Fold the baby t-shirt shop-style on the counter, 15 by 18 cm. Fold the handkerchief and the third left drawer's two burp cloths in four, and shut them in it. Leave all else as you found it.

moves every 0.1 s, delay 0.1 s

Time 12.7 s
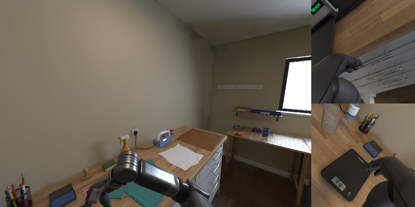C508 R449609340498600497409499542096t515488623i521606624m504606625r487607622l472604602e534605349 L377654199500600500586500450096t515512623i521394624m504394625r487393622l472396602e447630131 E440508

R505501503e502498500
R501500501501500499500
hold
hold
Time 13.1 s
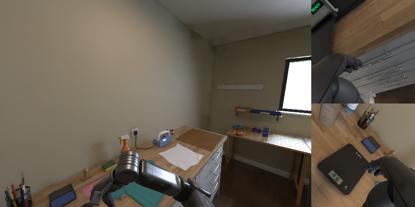C508 R450609341500600500410500543096t515488623i521606624m504606625r487607622l472604602e535604350 L377654199500600500586500450096t515512623i521394624m504394625r487393622l472396602e447630131 E440508

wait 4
R499499500
hold
hold
L500486501500501500500
L500472502
L500457504500502501500
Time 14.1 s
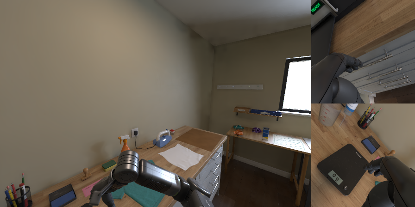C508 R450609341500600500410500543096t515488623i521606624m504606625r487607622l472604602e535604350 L377651199500600500586500449096t515512623i521394624m504394625r487393622l472396602e445629131 E440508

L501449507499503500500
L500445510499503500500
L499445513500503500500
L496447517500503500500
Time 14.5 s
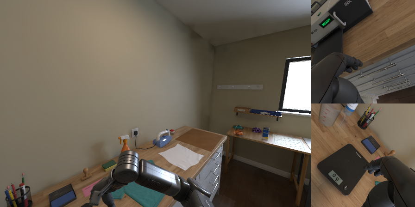C508 R450609341500600500410500543096t515488623i521606624m504606625r487607622l472604602e535604350 L377633201499600499585500447096t515512623i521394624m504394625r487393622l472396602e433624131 E440508

L494450521500503500500e447466510
L493457520500503500500e453458503
L495467516e466465503
L497481510
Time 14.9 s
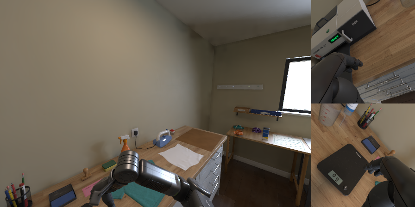C508 R450609341500600500410500543096t515488623i521606624m504606625r487607622l472604602e535604349 L375612209499600499582500443096t515512623i521394624m504394625r487393622l472396602e411609135 E440508

L499492504
hold
hold
hold
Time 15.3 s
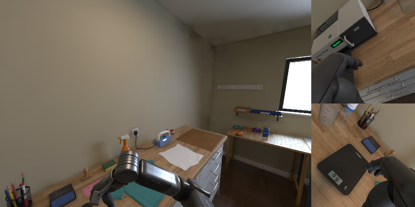C508 R450609341500600500410500543096t515488623i521606624m504606625r487607622l472604602e535604350 L375609211499600499582500443096t515512623i521394624m504394625r487393622l472396602e409608136 E440508

B500499500
B500494498
B499487497
B498480495
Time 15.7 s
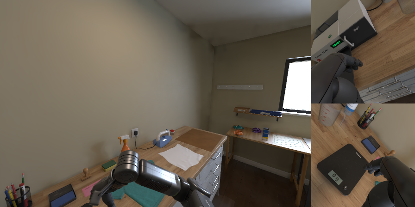C508 R450609341500600500410500543096t515488623i521606624m504606625r487607622l472604602e536604351 L375609212499600500582500443096t515512623i521394624m504394625r487393622l472396602e410608138 E440508

B497473494
B497467492
B497462491
B496457489
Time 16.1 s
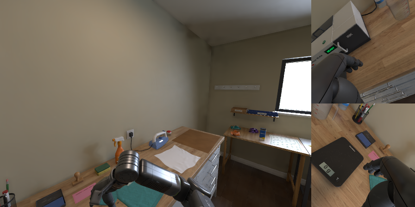C508 R450609341500600500410500543096t515488623i521606624m504606625r487607622l472604602e537604352 L375609212499600500582500443096t515512623i521394624m504394625r487393622l472396602e410608139 E440508

B496452488
B495447487
B495443486
B494441485
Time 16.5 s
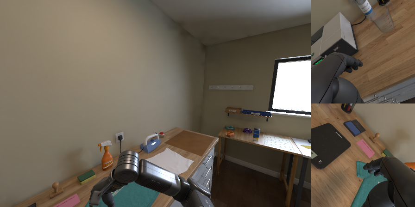C508 R450609341500600500410500543096t515488623i521606624m504606625r487607622l472604602e538604353 L375609212499600500582500443096t515512623i521394624m504394625r487393622l472396602e411608140 E440508

B494438485
B494436485
B494435484
B494435484
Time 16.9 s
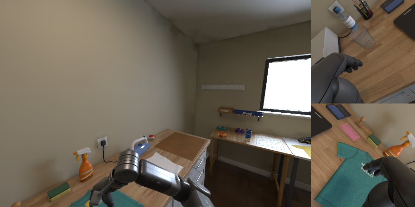C508 R450609341500600500410500543096t515488623i521606624m504606625r487607622l472604602e538604352 L375609211499600500582500443096t515512623i521394624m504394625r487393622l472396602e411608140 E440508

B494434484
B494435484
B494437484
B495440485
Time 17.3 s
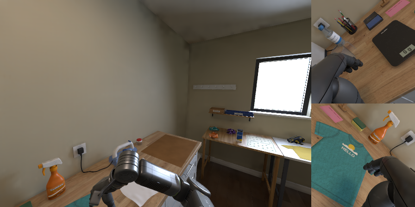C508 R450609341500600500410500543096t515488623i521606624m504606625r487607622l472604602e537604352 L375609211499600500582500443096t515512623i521394624m504394625r487393622l472396602e411608139 E440508

B495442486
B495445487
B495450488
B496455489
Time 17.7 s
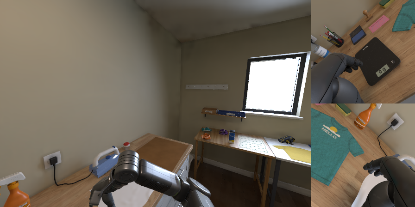C508 R450609341500600500410500543096t515488623i521606624m504606625r487607622l472604602e537604351 L375609211499600499582500443096t515512623i521394624m504394625r487393622l472396602e410608138 E440508

B496459490
B497465491
B497470492
B498477494
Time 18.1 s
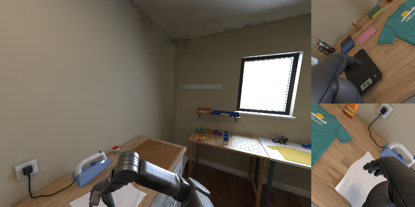C508 R450609341500600500410500543096t515488623i521606624m504606625r487607622l472604602e535604350 L375609211499600500582500443096t515512623i521394624m504394625r487393622l472396602e409608137 E440508

B499484496
B499491498
hold
hold
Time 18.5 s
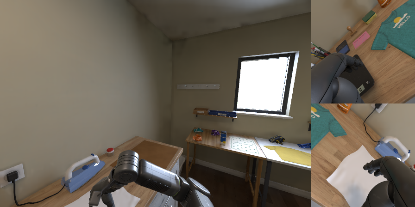C508 R450609340500600500410500543096t515488623i521606624m504606625r487607622l472604602e534604349 L374609211499600499582500443096t515512623i521394624m504394625r487393622l472396602e409608135 E440508

hold
hold
hold
E503502
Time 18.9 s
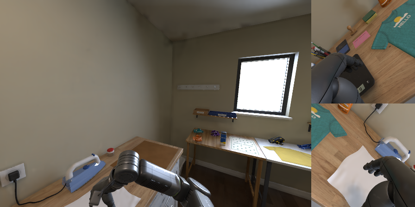C508 R450609341500600500410500543096t515488623i521606624m504606625r487607622l472604602e535604350 L375609211499600500582500443096t515512623i521394624m504394625r487393622l472396602e409608137 E440508

E520514
E550533
E584556
E614576
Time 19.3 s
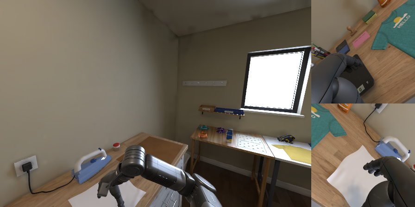C513 R464607345500600500415500553096t515488623i521606624m504606625r487607622l472604602e549603344 L374607226499600500575500433096t515512623i521394624m504394625r487393622l472396602e399606147 E447513

E634589
E640594
E634589
E614576
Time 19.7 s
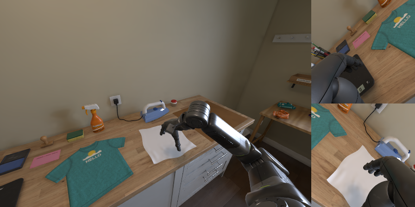C534 R532599346500600500457500590096t515488623i521606624m504606625r487607622l472604602e604594299 L392599293499600500527500404096t515512623i521394624m504394625r487393622l472396602e371597213 E479534

E583555
hold
hold
hold
